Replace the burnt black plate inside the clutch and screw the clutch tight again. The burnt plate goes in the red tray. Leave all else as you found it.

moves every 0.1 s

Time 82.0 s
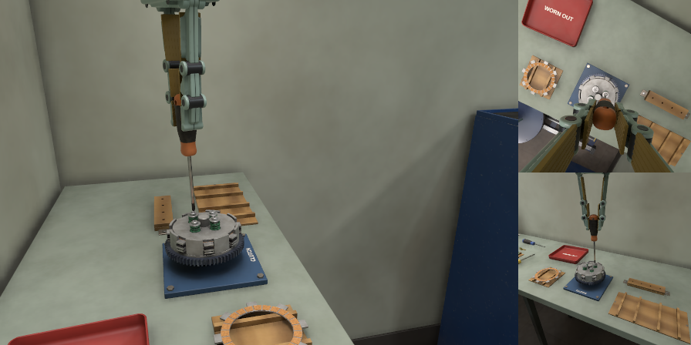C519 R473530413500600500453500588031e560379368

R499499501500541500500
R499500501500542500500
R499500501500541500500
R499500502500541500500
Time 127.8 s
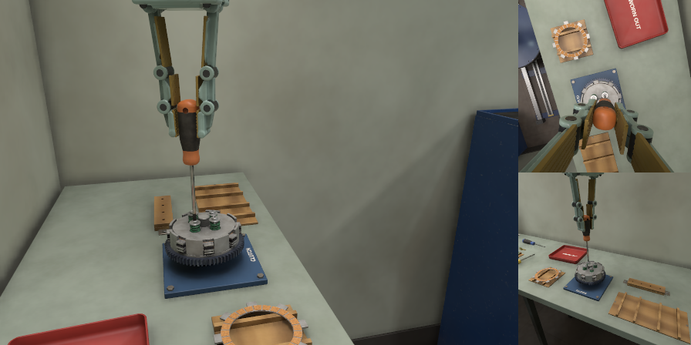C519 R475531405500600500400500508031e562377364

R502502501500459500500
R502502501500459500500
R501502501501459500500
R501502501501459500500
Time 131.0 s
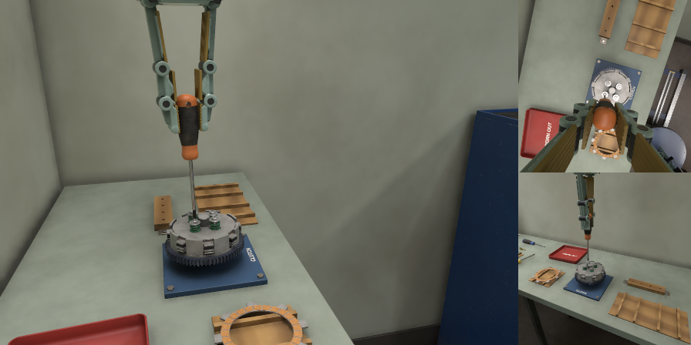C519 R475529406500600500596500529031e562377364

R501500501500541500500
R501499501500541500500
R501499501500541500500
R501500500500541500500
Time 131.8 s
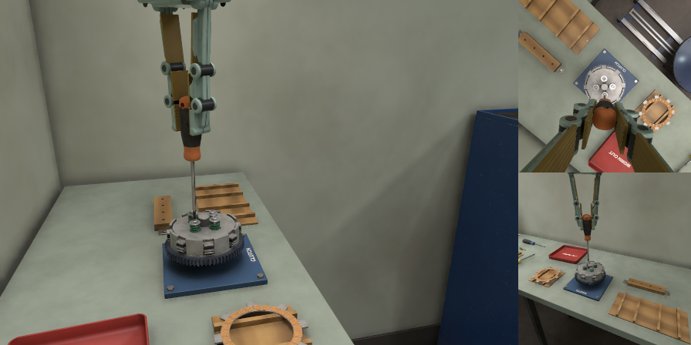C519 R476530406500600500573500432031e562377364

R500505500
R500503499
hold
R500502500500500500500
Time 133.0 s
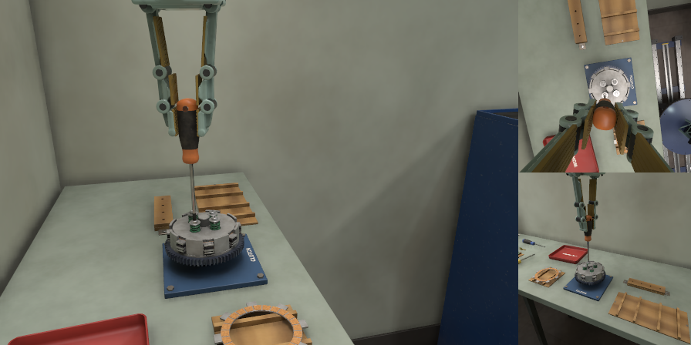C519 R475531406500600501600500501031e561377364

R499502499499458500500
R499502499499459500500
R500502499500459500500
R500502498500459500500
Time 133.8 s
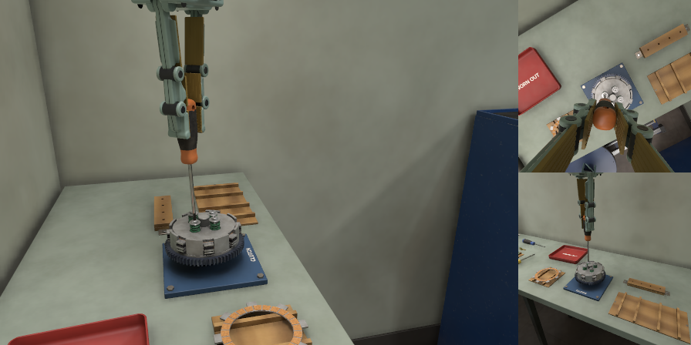C519 R474531405500600500533500594031e561377364

R500502498500459500500
R501502498500459499500
R501502499499459499500
R502502499499459500500
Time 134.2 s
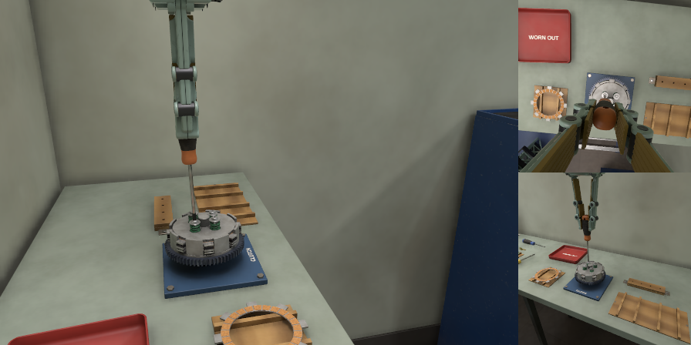C519 R474531405500600500473500596031e561377364

R502502499500459500500
R501502498500459499500
R501502499500459499500
R502502500500459500500
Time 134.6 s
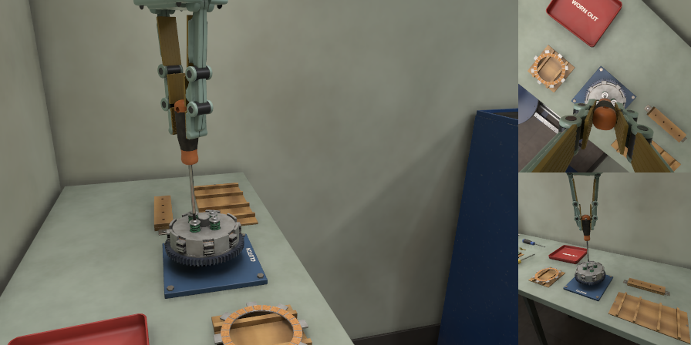C519 R475531404500600500423500564031e561377363

R503502500500459500500
R502502500500459499500
R501502500500459499500
R502502500500459500500
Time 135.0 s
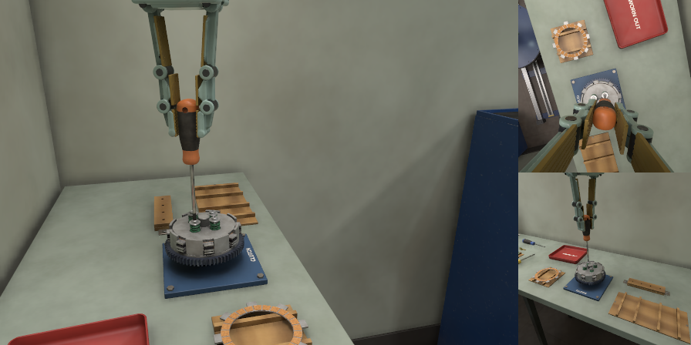C519 R475531405500600500400500508031e561377364

R502502500501458500500
R502502501501459500500
R501502501500459499500
R501502502500459500500
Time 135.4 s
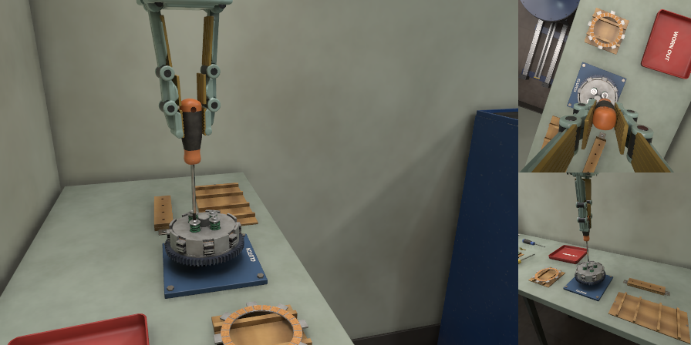C519 R476531405500600499414500449031e562377364

R501502501501459500500
R501499501501470500500
R500495500501489500500
R500494500500510500500
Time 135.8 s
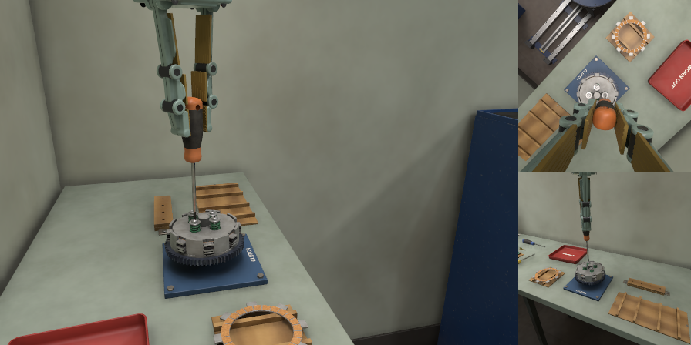C519 R476530405501600500435500424031e562376363

R500496499500528501500
R499500499500538500500
R500500499500541499500
R499500499500541500500
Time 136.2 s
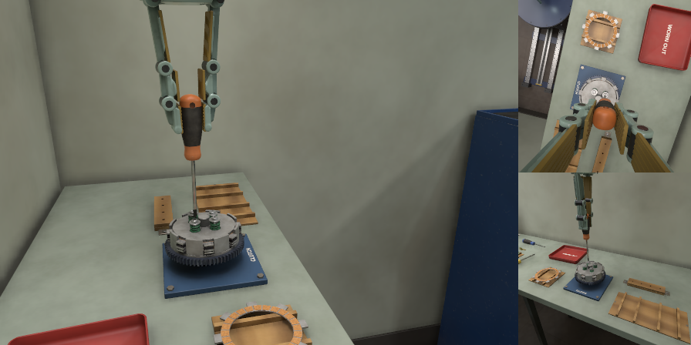C519 R476529405501600500404501473031e562376363

R499500499500541500500
R499499499500541500500
R498499499500541500500
R498500500500541500500
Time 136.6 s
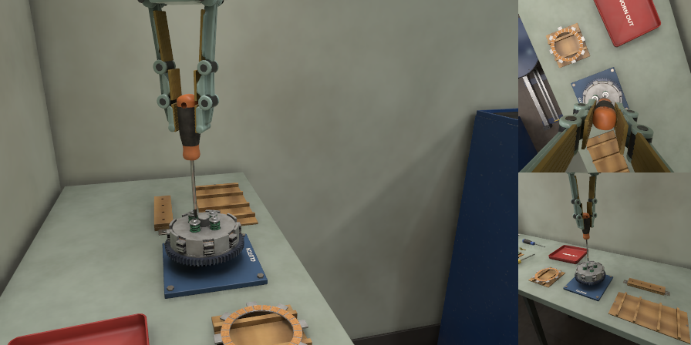C519 R475529404500600500406500534031e562376363

R499500500500541500500
R499500500500541500500
R499499500500541501500
R498500501500541501500
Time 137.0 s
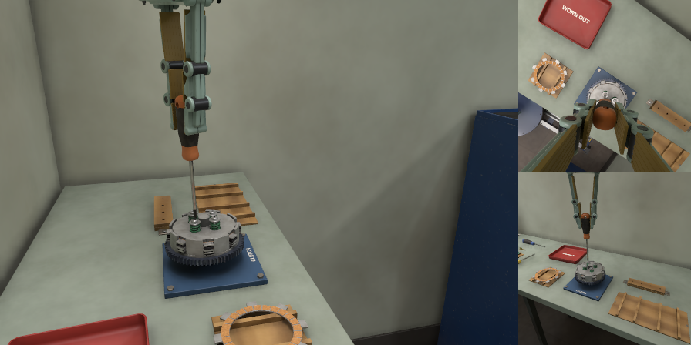C519 R475529404500600500444500583031e562376363

R499500501500541500500
R499500501500541500500
R499500501500541500500
R499499501500541500500
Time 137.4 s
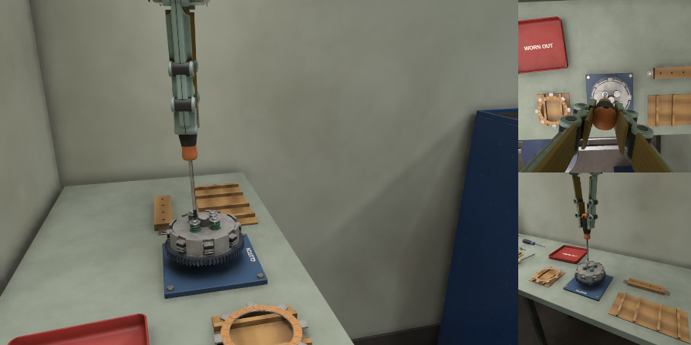C519 R474529405500600500502500600031e562376363

R499500502500541500500
R500500502500541500500
R500499501500541500500
R500499501500542501500
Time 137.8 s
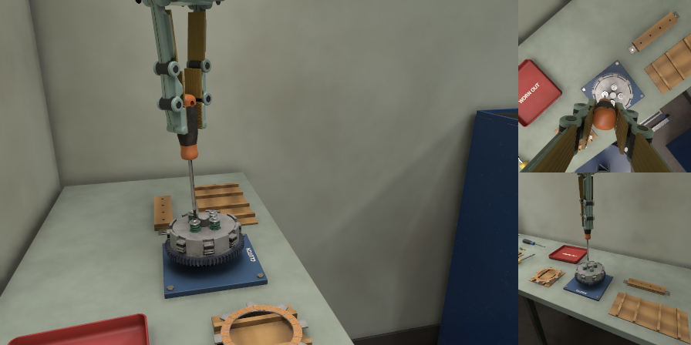C519 R474529406500600500560500580031e561377364

R500500501500542500500
R501500502499541500500
R501500502500541500500
R501499501500541500500
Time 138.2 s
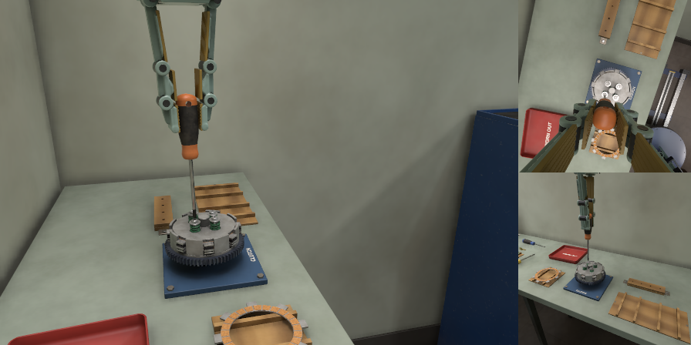C519 R475529406500600500596500529031e562377364

R501500500500541500500
R501500501500541500500
R501500501500541500500
R501499500500541500500
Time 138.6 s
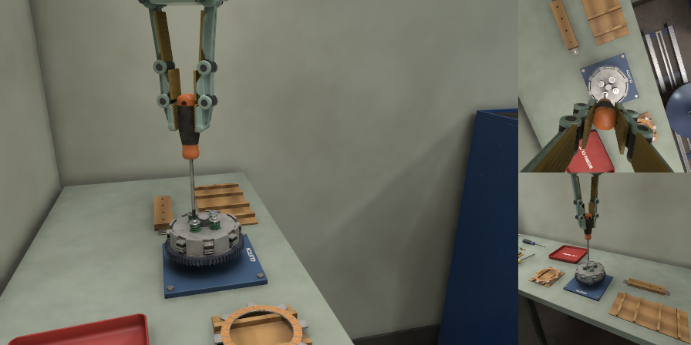C519 R475529406500600500595500467031e562377364

R502500500500541500500
R502501500500534500500
R501503500500520500500
R500504500500508500500
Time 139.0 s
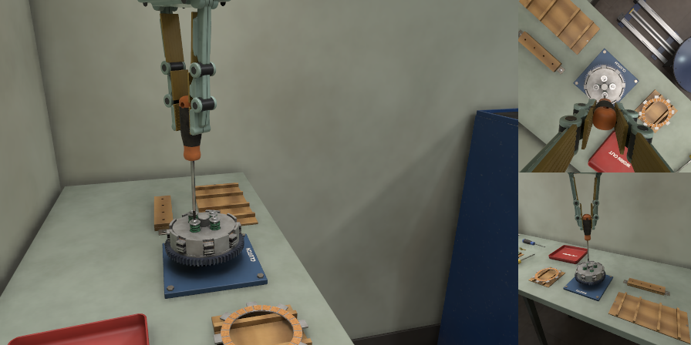C519 R476530406500600500573500432031e562377364

R500505500
R500503500500501500500
hold
hold
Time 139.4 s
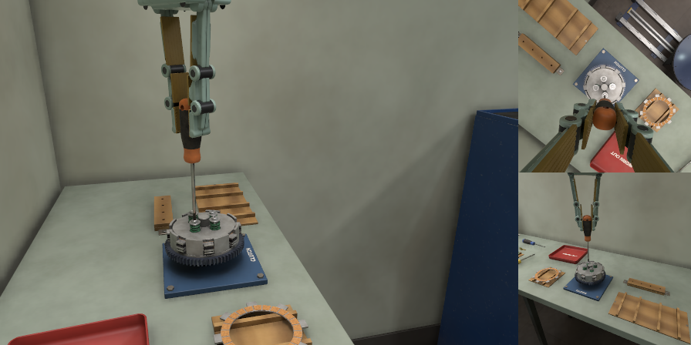C519 R475531406500600500572500431031e561377364

R499502500500483500500
R499502500500466500500
R499502500500459500500
R499502499500459500500
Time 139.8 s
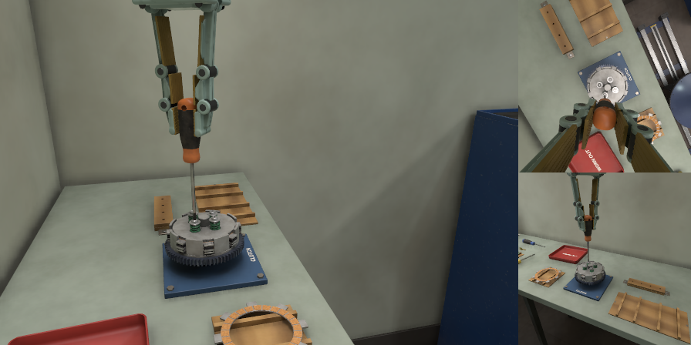C519 R475531407500600500596500472031e561377364

R499502499500459500500
R498502499500459500500
R499502499500459500500
R499502499500459500500
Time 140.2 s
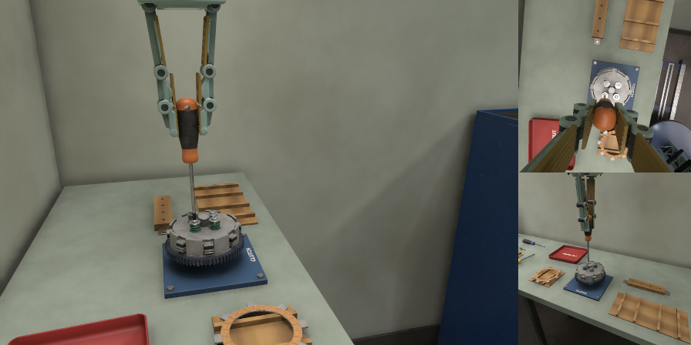C519 R474531406500600501595500532031e561377364

R499502499500459500500
R499502499499459500500
R500502498499459500500
R500502498500459500500
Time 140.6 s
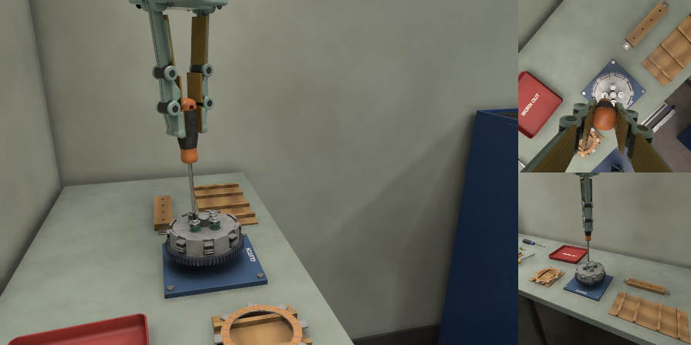C519 R474531406500600500560500580031e561377364

R500502498500459500500
R500502499499459499500
R501502499499459500500
R502502498500459500500
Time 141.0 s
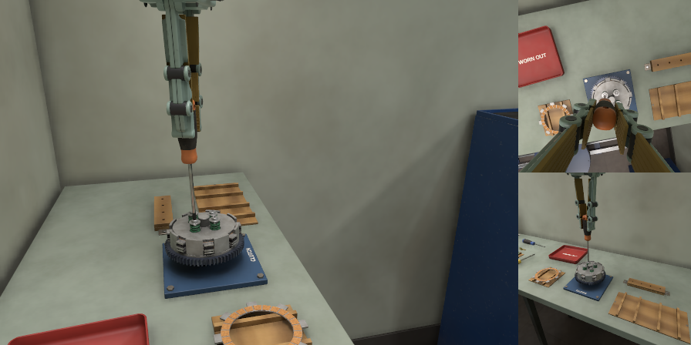C519 R474531405499600500503500600031e561377364

R501502498500459499500
R501502498500459499500
R502502499500459500500
R502502499500459500500
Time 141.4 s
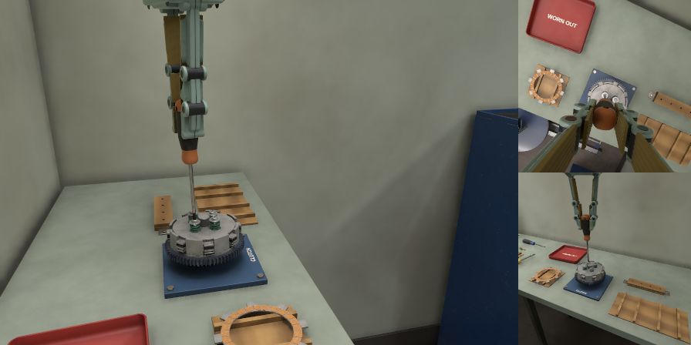C519 R475531404499600500445499584031e562377363

R501502500500459499500
R501502500500459499500
R502502500500460500500
R502502500500460500500
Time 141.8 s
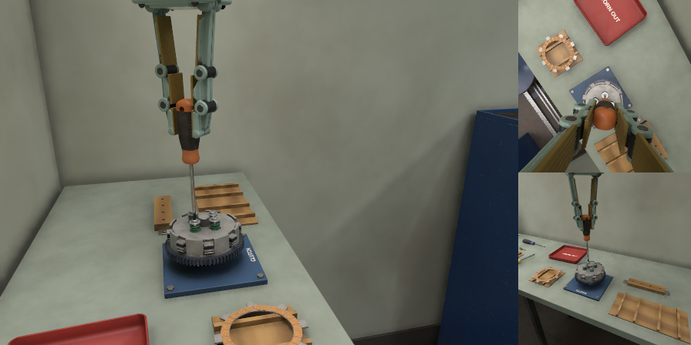C519 R475531405499600500407500538031e562377363

R502502500500459499500
R502502500501459499500
R502502500501459500500
R502502501500459500500
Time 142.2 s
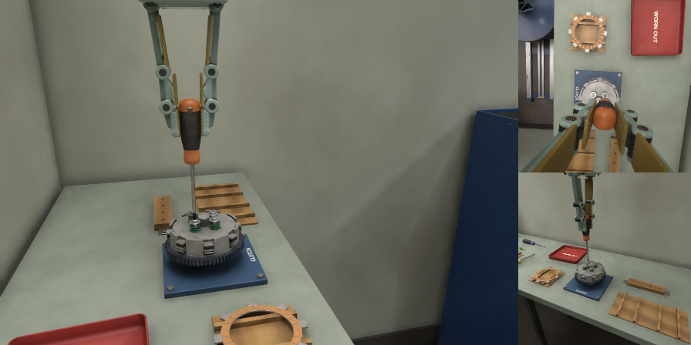C519 R476531404500600500403500478031e562376363

R501502502500459499500
R501502501500459499500
R501502501501459500500
R501500501501470500500
